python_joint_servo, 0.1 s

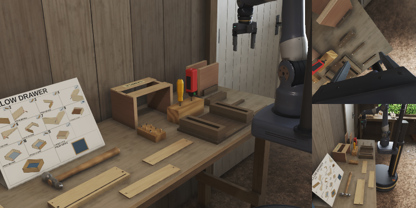R joints 29 16 88 0 75 -2, 403 -190 288, 0 -1 -100, -45 -90 1, 90. Torso joints 512. Base. Camera -505 1462 714, 63 -69 -36, -75 -66 -3
arm.servo_j([0.502, 0.287, 1.538, -0.007, 1.317, -0.039])
arm.gripper.move(0.090)
torso.move(0.512)
base.move(0.000, 0.000, 0.000)

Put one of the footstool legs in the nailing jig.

arm.servo_j([0.458, 0.361, 1.479, 0.002, 1.301, 0.163])
arm.gripper.move(0.088)
